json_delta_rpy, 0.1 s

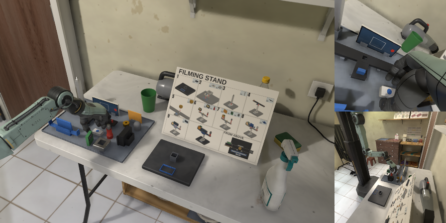R 566 -54 38, 0 0 -100, 97 -26 0, 44, tips 20 24 149, 31 87 150, 8 87 149, -13 49 80. Camera -86 -783 862, 68 39 -62, 51 -86 2

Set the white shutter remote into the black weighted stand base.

{"arm": {"position": {"x": -0.1, "y": 0.2, "z": -1.7}}}
